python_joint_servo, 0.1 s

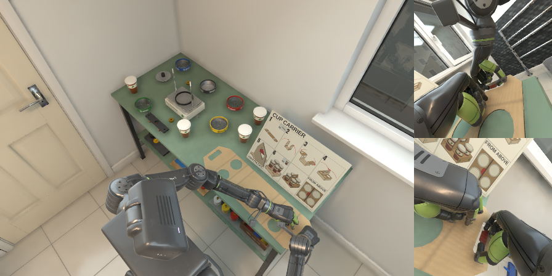R joints 19 39 -28 96 23 -64 33, 516 -286 -5, 0 0 -100, 100 -6 0, 18, tips 17 24 106, 17 70 108, 6 44 74, -10 40 66, -21 39 59. L joints 61 -6 -106 44 33 16 40, 523 -228 10, 21 -54 -81, -30 76 -58, 0, tips 21 -44 80, 17 -50 125, 7 -44 75, -10 -40 66, -22 -38 60. Torso joints 433. Base. Camera -12 -273 1266, 40 43 -81, 71 -70 -3
right.servo_j([0.337, 0.674, -0.490, 1.681, 0.408, -1.109, 0.581])
right.gripper.move(0.018)
right.move_thumb(0.017, 0.024, 0.106)
right.move_index(0.017, 0.070, 0.108)
right.move_middle(0.006, 0.044, 0.074)
right.move_ring(-0.010, 0.040, 0.066)
right.move_little(-0.021, 0.039, 0.059)
left.servo_j([1.064, -0.103, -1.854, 0.769, 0.581, 0.271, 0.693])
left.gripper.move(0.000)
left.move_thumb(0.021, -0.044, 0.080)
left.move_index(0.017, -0.050, 0.125)
left.move_middle(0.007, -0.044, 0.075)
left.move_ring(-0.010, -0.040, 0.066)
left.move_little(-0.022, -0.038, 0.060)
torso.move(0.433)
base.move(0.000, 0.000, 0.000)

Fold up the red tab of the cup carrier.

right.servo_j([0.338, 0.673, -0.490, 1.680, 0.408, -1.109, 0.580])
right.gripper.move(0.017)
right.move_little(-0.022, 0.040, 0.059)
left.servo_j([1.056, -0.113, -1.872, 0.743, 0.578, 0.272, 0.700])
left.move_thumb(0.021, -0.044, 0.081)
left.move_index(0.020, -0.035, 0.118)
left.move_middle(0.007, -0.044, 0.074)
left.move_ring(-0.010, -0.040, 0.067)
